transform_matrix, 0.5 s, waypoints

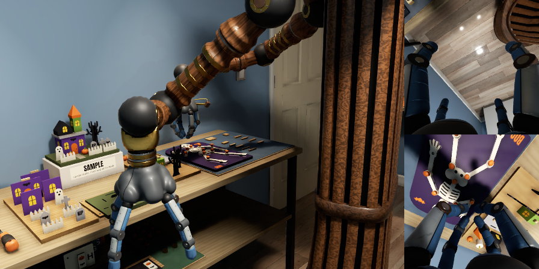R 664 -170 127, 1 0 -100, 46 89 0, 24, tips 0 -22 179, 21 0 178, 0 21 178, -22 0 178. L 217 619 127, 0 0 -100, 0 -100 0, 195, tips 0 110 179, 110 0 179, 0 -110 179, -110 0 179. Base. Camera -286 1164 559, 52 -81 -26, -85 -53 -4
right matrix: -0.885 0.465 0.010 0.664 0.465 0.886 -0.002 -0.170 -0.009 0.003 -1.000 0.127; gripper: 0.024; thumb: 0.000 -0.022 0.179; index: 0.021 0.000 0.178; middle: 0.000 0.021 0.178; ring: -0.022 0.000 0.178
left matrix: 1.000 0.000 -0.002 0.217 0.000 -1.000 -0.001 0.619 -0.002 0.001 -1.000 0.127; gripper: 0.195; thumb: 0.000 0.110 0.179; index: 0.110 0.000 0.179; middle: 0.000 -0.110 0.179; ring: -0.110 0.000 0.179
base: 0.000 0.000 0.000

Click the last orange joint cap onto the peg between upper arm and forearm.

right matrix: -0.885 0.465 0.003 0.592 0.465 0.886 -0.001 -0.210 -0.003 0.000 -1.000 0.209; gripper: 0.089; thumb: 0.000 -0.056 0.179; index: 0.056 0.000 0.179; middle: 0.000 0.057 0.179; ring: -0.057 0.000 0.179
left matrix: 1.000 0.000 -0.002 0.217 0.000 -1.000 0.000 0.619 -0.002 0.000 -1.000 0.127
